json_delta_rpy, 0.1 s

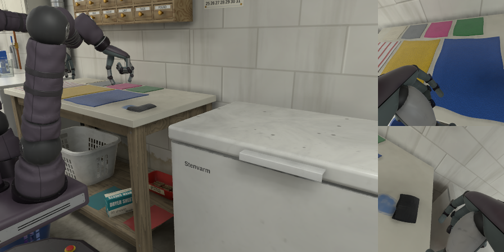R 475 -78 997, 7 -4 -100, 94 -34 8, 34, tips 15 7 140, 15 77 140, 7 35 80, -9 32 70, -22 32 62. L 495 353 981, -6 -36 -93, -79 -55 26, 34, tips 15 -7 140, 15 -77 141, 7 -35 80, -9 -32 70, -22 -32 63. Camera -314 -1067 1181, 74 60 -30, 62 -78 -2

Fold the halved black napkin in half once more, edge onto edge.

{"done": true}
